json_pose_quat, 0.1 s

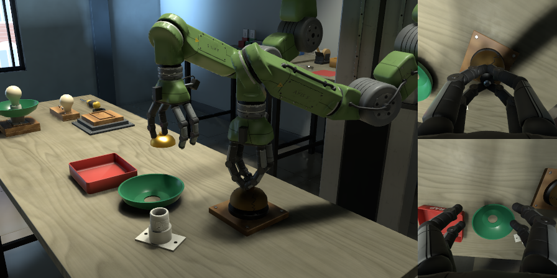R 487 -265 139, 0 0 -100, 0 100 0, 89, tips 18 -52 146, 18 53 147, -18 53 147, -18 -53 147. L 471 -29 89, 0 0 -100, -27 96 0, 0, tips 19 5 146, 18 -5 146, -18 -7 146, -18 4 146. Base. Camera 1129 482 480, -68 -65 -33, -69 72 0
{"right": {"position": [0.487, -0.265, 0.139], "rotation": [0.001, 0.000, -1.000, 0.000], "gripper": 0.089, "thumb": [0.018, -0.052, 0.146], "index": [0.018, 0.053, 0.147], "middle": [-0.018, 0.053, 0.147], "ring": [-0.018, -0.053, 0.147]}, "left": {"position": [0.471, -0.029, 0.089], "rotation": [0.000, 0.136, -0.991, -0.002], "gripper": 0.000, "thumb": [0.019, 0.005, 0.146], "index": [0.018, -0.005, 0.146], "middle": [-0.018, -0.007, 0.146], "ring": [-0.018, 0.004, 0.146]}, "base": [0.000, 0.000, 0.000]}

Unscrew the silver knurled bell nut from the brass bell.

{"right": {"rotation": [0.000, 0.000, -1.000, 0.000], "index": [0.018, 0.053, 0.146], "middle": [-0.018, 0.053, 0.146], "ring": [-0.018, -0.053, 0.146]}, "left": {"position": [0.471, -0.029, 0.090], "rotation": [-0.003, 0.374, -0.928, -0.003], "thumb": [0.019, -0.007, 0.140], "index": [0.018, 0.013, 0.136], "middle": [-0.018, 0.011, 0.137], "ring": [-0.018, -0.013, 0.137]}}
